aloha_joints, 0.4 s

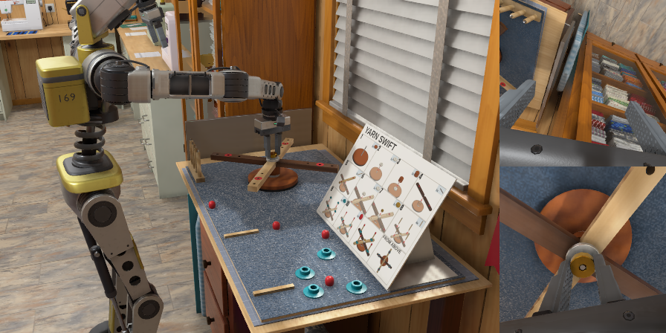R joints 85 15 -106 59 -85 73 131, 553 -101 116, 0 0 -100, -100 -6 0, 27. L joints 144 81 -103 122 -71 108 -136, 324 340 437, 26 0 -97, 0 100 0, 110. Torso joints 475. Base. Camera -227 -1614 778, 38 84 -39, 90 -43 -2
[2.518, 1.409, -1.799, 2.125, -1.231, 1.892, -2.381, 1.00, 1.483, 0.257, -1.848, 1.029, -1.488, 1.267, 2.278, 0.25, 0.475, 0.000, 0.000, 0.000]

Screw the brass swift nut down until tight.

[2.518, 1.408, -1.799, 2.125, -1.231, 1.891, -2.381, 1.00, 1.485, 0.255, -1.850, 1.025, -1.485, 1.268, 2.551, 0.00, 0.475, 0.000, 0.000, 0.000]
